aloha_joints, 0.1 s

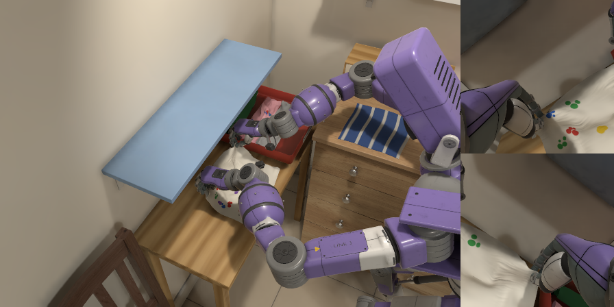R joints 119 27 -105 84 27 -52 86, 709 -72 92, 35 2 -94, 94 3 35, 0, tips 16 44 122, 22 57 125, 4 56 125, -12 53 122. L joints 105 37 -84 89 22 -58 73, 701 137 90, 35 1 -94, -94 -3 -35, 0, tips 17 -46 121, 22 -60 125, 4 -56 124, -12 -54 122. Torso joints 343. Base. Camera 190 826 1168, 35 -58 -73, -88 -48 -4
[1.826, 0.638, -1.464, 1.551, 0.387, -1.004, 1.277, 0.00, 0.017, -0.046, 0.121, 0.022, -0.060, 0.125, 0.004, -0.056, 0.124, -0.012, -0.054, 0.122, 2.076, 0.475, -1.831, 1.463, 0.479, -0.901, 1.506, 0.00, 0.016, 0.044, 0.122, 0.022, 0.057, 0.125, 0.004, 0.056, 0.125, -0.012, 0.053, 0.122, 0.343, 0.000, 0.000, 0.000]

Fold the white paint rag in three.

[1.814, 0.672, -1.452, 1.637, 0.333, -1.043, 1.316, 0.00, 0.018, -0.059, 0.115, 0.021, -0.047, 0.120, 0.004, -0.052, 0.122, -0.012, -0.054, 0.122, 2.075, 0.510, -1.821, 1.551, 0.413, -0.954, 1.551, 0.00, 0.017, 0.058, 0.116, 0.021, 0.045, 0.121, 0.004, 0.049, 0.122, -0.012, 0.052, 0.122, 0.343, 0.000, 0.000, 0.000]
